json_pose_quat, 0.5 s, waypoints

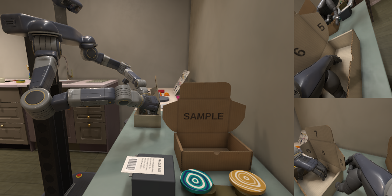R 542 -107 121, -2 71 -71, 93 27 25, 35, tips 15 13 124, 14 83 125, 7 44 74, -10 40 66, -21 39 59. L 500 75 10, 1 -1 -100, -56 83 -1, 96, tips 15 20 118, 21 -111 120, 4 -116 119, -12 -116 116, -28 -113 96. Base. Camera 614 -932 357, -11 97 -21, 99 11 -1
{"right": {"position": [0.542, -0.107, 0.121], "rotation": [0.223, -0.517, -0.766, -0.311], "gripper": 0.035, "thumb": [0.015, 0.013, 0.124], "index": [0.014, 0.083, 0.125], "middle": [0.007, 0.044, 0.074], "ring": [-0.010, 0.040, 0.066], "little": [-0.021, 0.039, 0.059]}, "left": {"position": [0.500, 0.075, 0.010], "rotation": [0.005, -0.293, 0.956, -0.005], "gripper": 0.096, "thumb": [0.015, 0.020, 0.118], "index": [0.021, -0.111, 0.120], "middle": [0.004, -0.116, 0.119], "ring": [-0.012, -0.116, 0.116], "little": [-0.028, -0.113, 0.096]}, "base": [0.000, 0.000, 0.000]}

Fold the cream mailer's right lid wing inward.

{"right": {"position": [0.524, -0.063, 0.120], "rotation": [0.226, -0.513, -0.768, -0.310], "gripper": 0.032, "thumb": [0.015, 0.014, 0.124], "index": [0.016, 0.077, 0.125], "ring": [-0.010, 0.041, 0.066]}, "left": {"position": [0.498, 0.076, 0.000], "rotation": [0.002, -0.291, 0.957, -0.003], "thumb": [0.015, 0.012, 0.120], "index": [0.021, -0.110, 0.121], "middle": [0.004, -0.113, 0.121]}}
